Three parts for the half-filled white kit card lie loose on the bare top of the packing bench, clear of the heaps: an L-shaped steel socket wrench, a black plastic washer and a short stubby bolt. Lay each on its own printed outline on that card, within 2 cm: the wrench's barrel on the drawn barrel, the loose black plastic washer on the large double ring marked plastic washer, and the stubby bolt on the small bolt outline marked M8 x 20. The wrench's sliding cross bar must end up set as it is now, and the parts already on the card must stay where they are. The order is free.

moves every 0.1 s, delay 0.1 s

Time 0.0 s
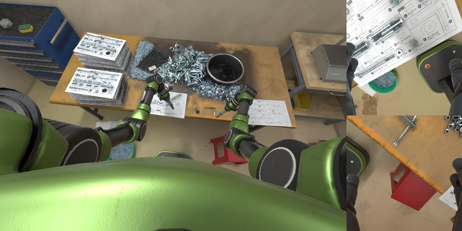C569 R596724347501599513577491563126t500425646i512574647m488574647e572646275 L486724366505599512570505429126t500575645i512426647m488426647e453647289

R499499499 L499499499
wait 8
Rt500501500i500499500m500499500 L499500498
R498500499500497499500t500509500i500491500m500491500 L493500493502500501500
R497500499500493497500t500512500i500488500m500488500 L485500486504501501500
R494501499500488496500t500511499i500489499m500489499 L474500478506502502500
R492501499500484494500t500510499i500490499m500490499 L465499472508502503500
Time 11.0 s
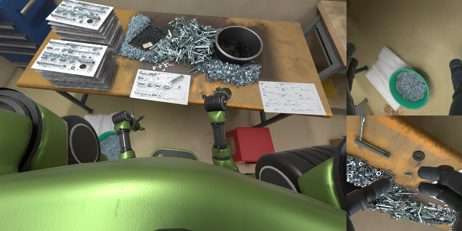C569 R562669348503587549413526459034t500474629i512525631m488525631e557654232 L434724326492587549557545431126t500575645i512426647m488426647e454651230

hold
hold
hold
R498504503497500500500
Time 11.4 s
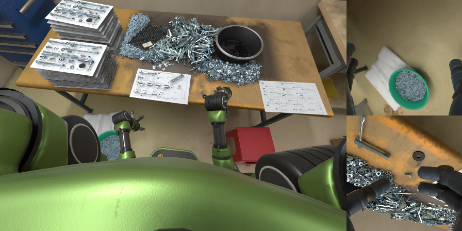C569 R562669348503587549413526459034t500474629i512525631m488525631e557654233 L434723326492587549557545431126t500575645i512426647m488426647e454650230

R496508507493500500500
R493513511488500501500
R491518515484500501500
R489521518481500501500
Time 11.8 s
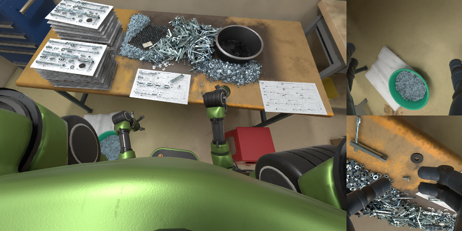C569 R560672351502591540413521457034t500474629i512525631m488525631e556654240 L434723326492587549557545431126t500575645i512426647m488426647e454650230

R487524520478500501500
R486527521476500501500
R486528521476500502500
R488530519478500501500
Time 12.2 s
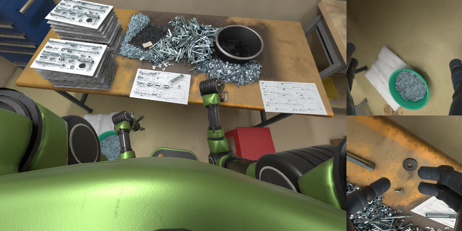C569 R556681357501599517412509453034t500474629i512525631m488525631e553653257 L434723326492587549557545431126t500575645i512426647m488426647e454650229

R489531516482500501500
R493530510488500501500
R496527505
R499519501
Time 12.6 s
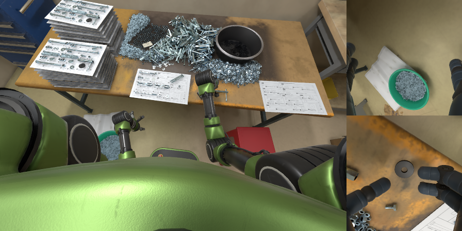C569 R554690360500600501412501452034t500474629i512525631m488525631e552650268 L434724325492587549557545431126t500575645i512426647m488426647e454650229

R500510500
hold
hold
L500500500
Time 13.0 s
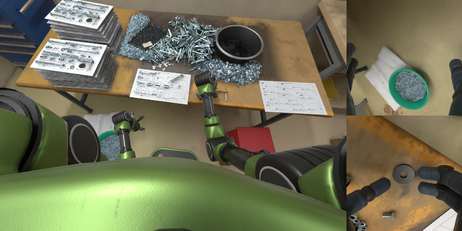C569 R553693361500600501412500452034t500474629i512525631m488525631e552650268 L434724325492587549557545431126t500575645i512426647m488426647e454650229

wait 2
R500501499
R501502498499500500500
R501504498
R501504498
R500504499
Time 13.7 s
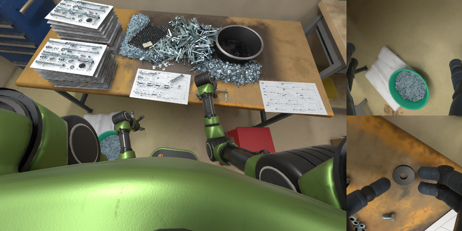C569 R554694360500600500412500452034t500474629i512525631m488525631e552650268 L434724326492587549557545431126t500575645i512426647m488426647e454650229

R500504499
R500504499
R500504499
R500504500
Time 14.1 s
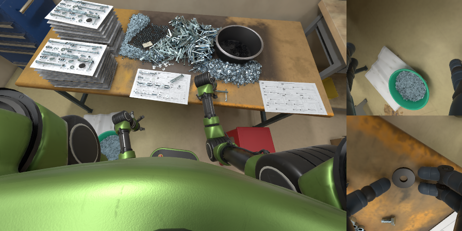C569 R554695360500600499412500452034t500474629i512525631m488525631e552650268 L434724326492587549557545431126t500575645i512426647m488426647e454650229

R500504500
R500504500
R500505499
R500499499
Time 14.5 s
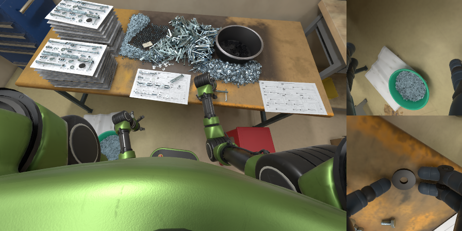C569 R554696361500600500412500452033t500475629i512525631m488525631e552650268 L434724326492587549557545431126t500575645i512426647m488426647e454650230

Rt500499501
hold
hold
Rt500499502
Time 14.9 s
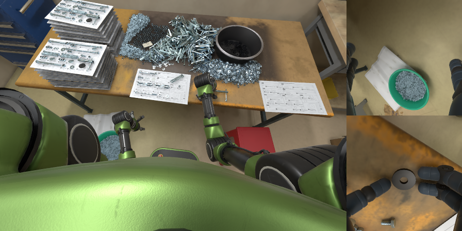C569 R554696360500600500412500452033t500474629i512525631m488525631e552650267 L434724326492587549557545431126t500575645i512426647m488426647e454650229

Rt500499501
Rt500505501i500495500m500495500
Rt500505500
Rt500506500i500495500m500495500
Rt500506500i500495500m500495500
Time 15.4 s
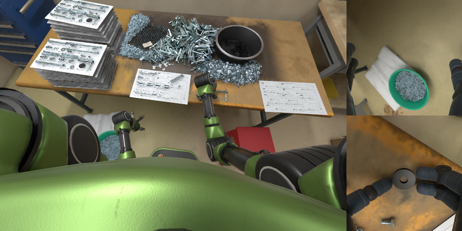C569 R554696361500600500412500452026t500478630i512521631m488521631e552650268 L434724326492587549557545431126t500575645i512426647m488426647e454650229

Rt500505500i500495500m500495500
Rt500501499i500499499m500499499
Rt500502498i500498498m500498498
Rt500503498
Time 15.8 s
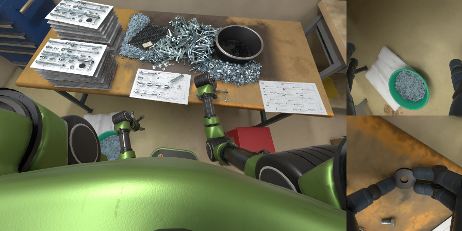C569 R554696361500600500412500452020t500481629i512519631m488519631e552650268 L434724326492587549557545431126t500575645i512426647m488426647e454650230

Ri500497499m500497499
hold
hold
R500498499
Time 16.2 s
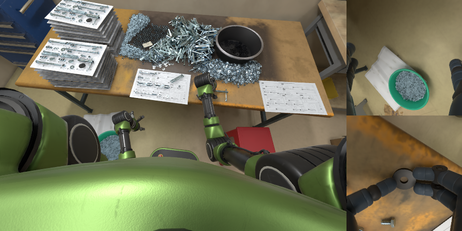C569 R554696361500600500412500452020t500482629i512519631m488519631e552650268 L434724326492587549557545431126t500575645i512426647m488426647e454650229

R500496499
R500490499
R499484499502500500500
R495479499506501500500
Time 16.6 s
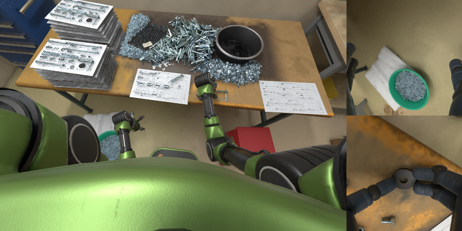C569 R554694360500600500412500452019t500482629i512518631m488518631e552650267 L434724326492587549557545431126t500575645i512426647m488426647e454650229

R490478499510501500500
R484479499515501501500
R480481498519502502500
R475485498522502503500
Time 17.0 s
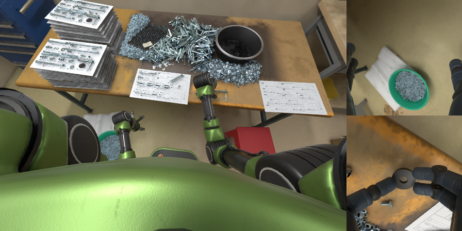C569 R550688361500599511412505453019t500482629i512518631m488518631e552651265 L434724326492587549557545431126t500575645i512426647m488426647e454650229

R471487498524502504500
R464489499524502506500
R456491500523503508500
R446494501515503510500
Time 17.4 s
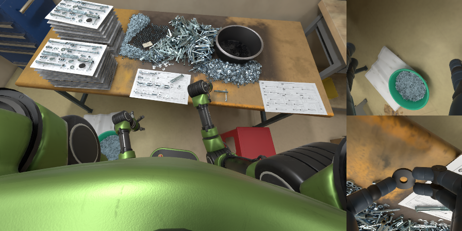C569 R539684361495592538410512458019t500482629i512518631m488518631e552653253 L434724326492587549557545431126t500575645i512426647m488426647e454650230

R438497502506504510500
R438501504494504507500
R443504505485503503500
R452506505479503499500
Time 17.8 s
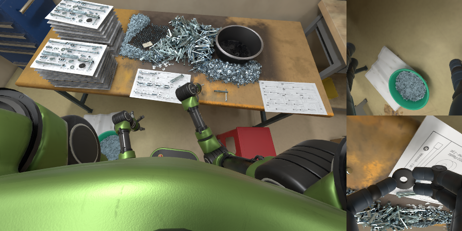C569 R520684363490592539407505462019t500482629i512518631m488518631e548652259 L434724326492587549557545431126t500575645i512426647m488426647e454650230

R460507504476502496500
R467509503476502495500
R472511502477502494500
R477515501480502494500
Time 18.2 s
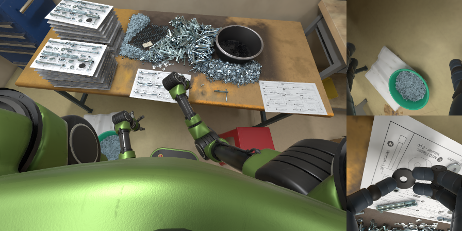C569 R509687363495599515407501464019t500482629i512518631m488518631e538646274 L434724326492587549557545431126t500575645i512426647m488426647e454650229

R482518501484501494500
R489520500490501496500
R495519500
R499514499
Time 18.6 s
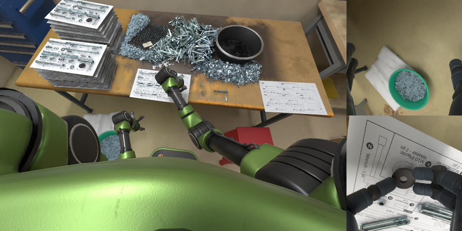C569 R505693363500600501406501465019t500482629i512518631m488518631e532641282 L434724325492587549557545431126t500575645i512426647m488426647e454650229

R500508499
hold
hold
R501501499
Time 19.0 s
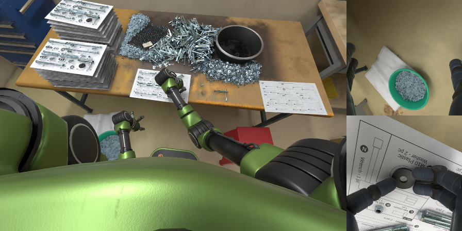C569 R504695363500600501406501465019t500482629i512518631m488518631e532641283 L434724326492587549557545431126t500575645i512426647m488426647e454650229

hold
hold
Rt500502499i500499499m500499499
Rt500500501i500499500m500499500
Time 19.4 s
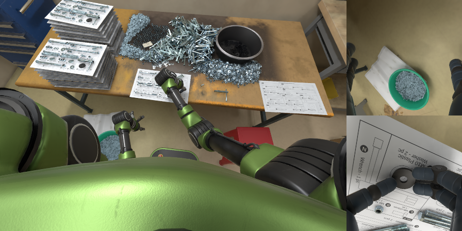C569 R504695363500600501406501465019t500482629i512518631m488518631e532641283 L434724326492587549557545431126t500575645i512426647m488426647e454650229

R500500499t500498500i500501500m500501500
Rt500496500i500503500m500503500
Ri500504500m500504500
Ri500503500m500503500
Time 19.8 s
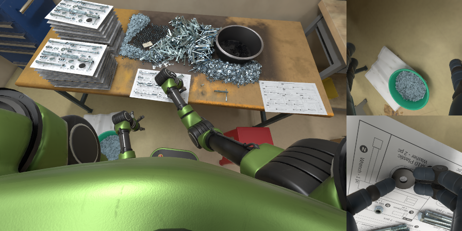C569 R504695363500600501406501465024t500479629i512521631m488520631e532641283 L434724326492587549557545431126t500575645i512426647m488426647e454650229

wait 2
Rt500499501
R501498500
R501495500
R501488500
R503482500502498501500
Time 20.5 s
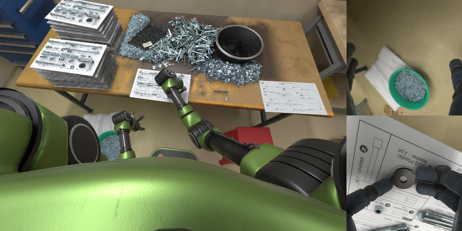C569 R504695363500600501406501465028t500477630i512522631m488522631e532641283 L434724325492587549557545431126t500575645i512426647m488426647e454650229

R507478501505496502500
R511478502510493504500
R515479503514491505500
R519482504517488505500
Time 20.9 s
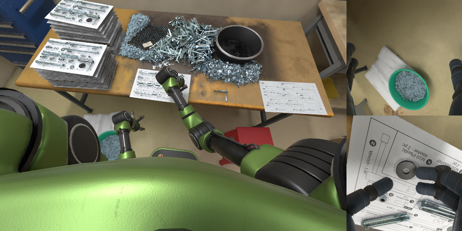C569 R506689364499600505407500462028t500477630i512522631m488522631e534643280 L434724325492587549557545431126t500575645i512426647m488426647e454650229

R522485505519487504500
R523487506520485502500
R524489507520485500500
R526490508520484498500
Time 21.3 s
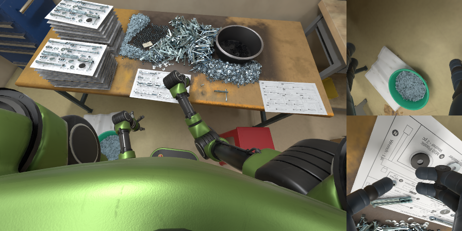C569 R511684366492597523413504450028t500477630i512522631m488522631e541648270 L434724326492587549557545431126t500575645i512426647m488426647e454650229

R527492509519483497500
R529493509517482494500
R531495510514482492500
R533496511511481489500
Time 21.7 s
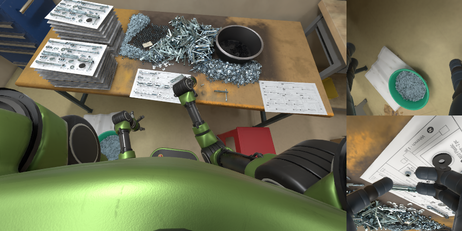C569 R521681370489590541426520436028t500477630i512522631m488522631e549652258 L434724326492587549557545431126t500575645i512426647m488426647e454650230

R534498513507481487500
R533499513502480486500
R533500514497481486500
R531501514492482487500
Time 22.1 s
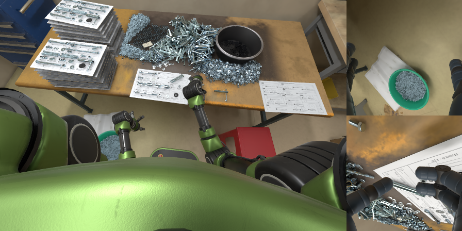C569 R530681374491589545441532426028t500477630i512522631m488522631e552653255 L434724326492587549557545431126t500575645i512426647m488426647e454650230

R529502513489483488500
R527504512486483489500
R526505511484484490500
R524506511482484492500
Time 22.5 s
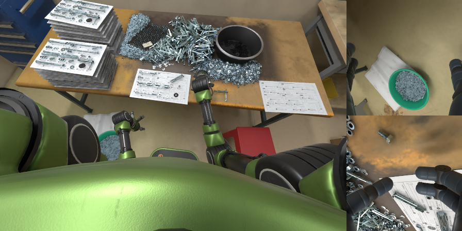C569 R540682378496595532463529411028t500477630i512522631m488522631e552652263 L434724326492587549557545431126t500575645i512426647m488426647e454650229

R522508511481485494500
R520509510482486495500
R518511509483488497500
R515513507486490498500
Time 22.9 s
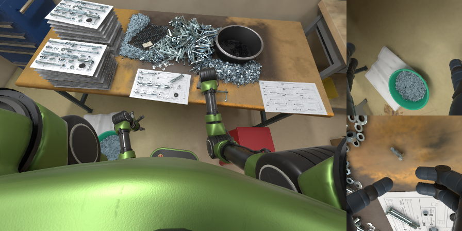C569 R547685382499599513480512403028t500477630i512522631m488522631e553648274 L434724326492587549557545431126t500575645i512426647m488426647e454650229

R511515505489493499500
R507514502493495499500
hold
R502504500
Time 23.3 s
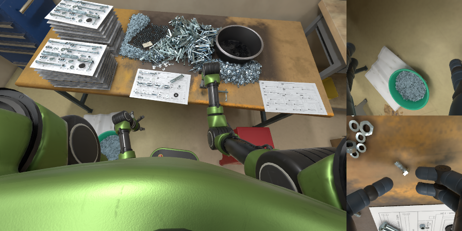C569 R550690383500600501488501401028t500477630i512522631m488522631e553646280 L434724325492587549557545431126t500575645i512426647m488426647e454650229

hold
hold
hold
R499504500499502500500
R498509502499503501500
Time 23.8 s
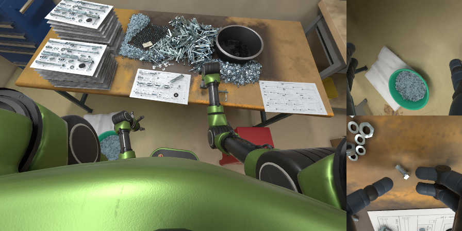C569 R551691383500600500489500401028t500477630i512522631m488522631e554646280 L434724325492587549557545431126t500575645i512426647m488426647e454650229

R498513502
R499514501500502500500
R499511500
R500507499
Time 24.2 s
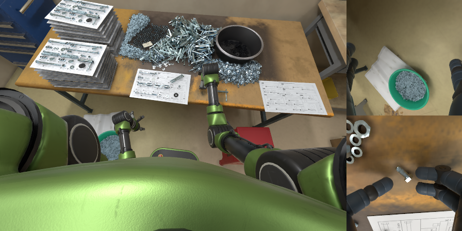C569 R550694384500600499486499401028t500477630i512522631m488522631e553646281 L434724325492587549557545431126t500575645i512426647m488426647e454650229

R500504499
hold
hold
hold
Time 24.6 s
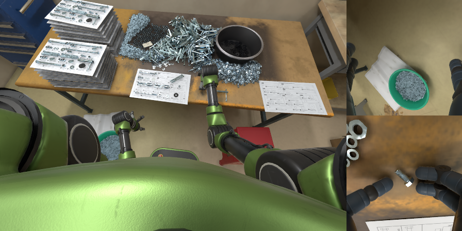C569 R550696384500600499486499401027t500477629i512522631m488522631e553646281 L434724326492587549557545431126t500575645i512426647m488426647e454650229

Rt500505500i500495500m500495500
hold
Rt500505500i500495500m500495500
Rt500505500i500495500m500495500
Rt500505500i500495500m500495500
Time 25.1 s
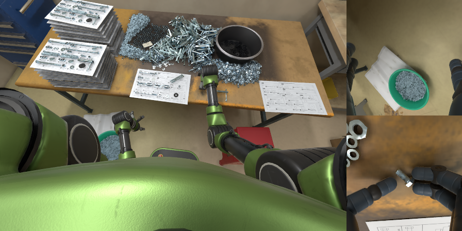C569 R550696384500600499486499401016t500483629i512516631m488516631e553646281 L434724325492587549557545431126t500575645i512426647m488426647e454650229

Rt500505500i500495500m500495500
Rt500505501i500495500m500495500
Rt500504501i500495500m500495500
Rt500505500i500495500m500495500
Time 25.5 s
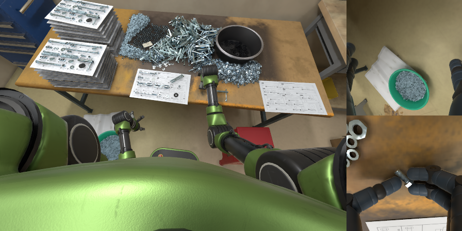C569 R550696384500600499486499401004t500489630i512510631m488510631e553646281 L434724326492587549557545431126t500575645i512426647m488426647e454650229

Rt500505500i500495500m500495500
Rt500501499i500499499m500499499
Rt500501498i500498498m500499498
hold
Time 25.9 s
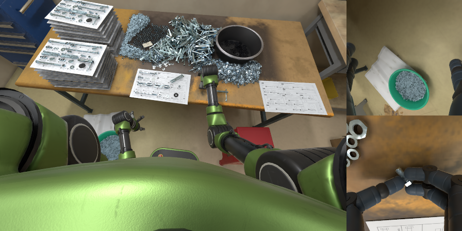C569 R550696384500600499486499401000t500491629i512509631m488508631e553646281 L434724325492587549557545431126t500575645i512426647m488426647e454650229

Rm500499499
Ri500499500
hold
hold
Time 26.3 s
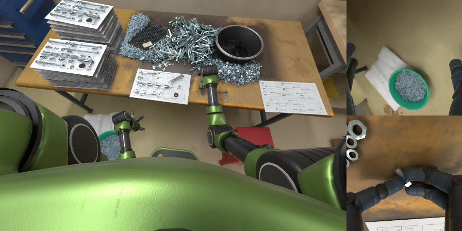C569 R550696384500600499486499401000t500491629i512508631m488508630e553646281 L434724325492587549557545431126t500575645i512426647m488426647e454650229

R500498499
R500495499
R500489499
R499484499501500500500
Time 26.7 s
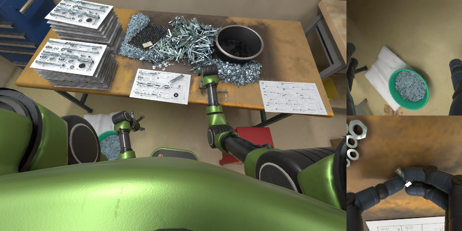C569 R550695384500600499486499401000t500491629i512509631m488508630e553646281 L434724325492587549557545431126t500575645i512426647m488426647e454650229

R495479499505500501500
R490478498510500501500
R484479497515501502500
R480482496519501502500
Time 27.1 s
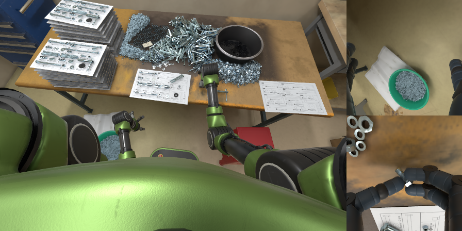C569 R548689384499600507485507401000t500491629i512509631m488508630e553647277 L434724325492587549557545431126t500575645i512426647m488426647e454650229

R476485496522501503500
R471487495524501504500
R464489495525501506500
R456490495523501507500
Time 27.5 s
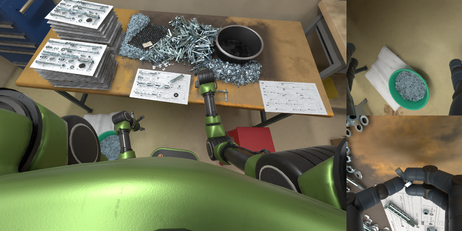C569 R539685383496595531483530406000t500491629i512509631m488508630e552651265 L434724326492587549557545431126t500575645i512426647m488426647e454650229

R446494495516501508500t500501500i500498498
R437497496507501507500
R437500498495501505500
R442503499486502502500
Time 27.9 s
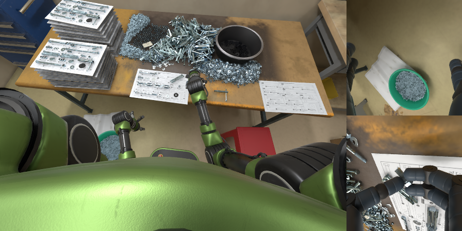C569 R524683383490590543480541411000t500491629i512508630m488508630e551652261 L434724326492587549557545431126t500575645i512426647m488426647e454650230

R452506500479502498500
R460508499476501496500
R467509499476501494500
R472511499478501494500
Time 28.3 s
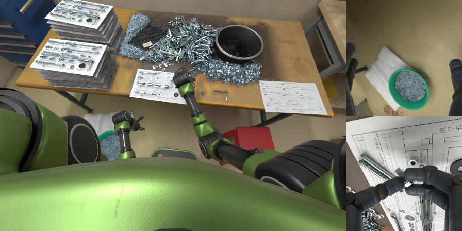C569 R507686382493598521479519404000t500491629i512508630m488508630e542647275 L434724326492587549557545431126t500575645i512426647m488426647e454650229

R478514499481501494500
R483518499484500495500
R489519500489500496500
R495518500494500498500
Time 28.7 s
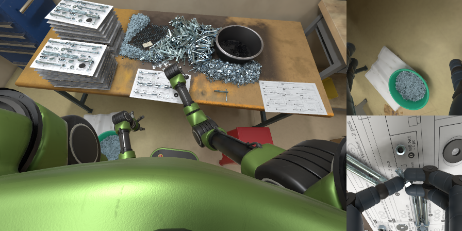C569 R501692382499600502479502402000t500491629i512508630m488508630e535641285 L434724325492587549557545431126t500575645i512426647m488426647e454650229

R498513499
R500509499
hold
hold
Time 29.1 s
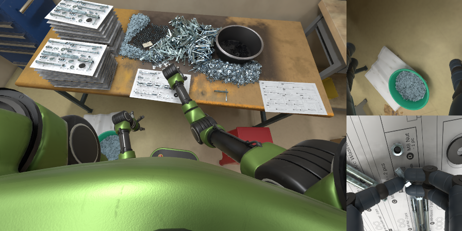C569 R501695382500600500478500402000t500491629i512508630m488508630e535640287 L434724325492587549557545431126t500575645i512426647m488426647e454650229

hold
hold
Ri500499500
Rt500501500
Rt500499500i500501500m500501500
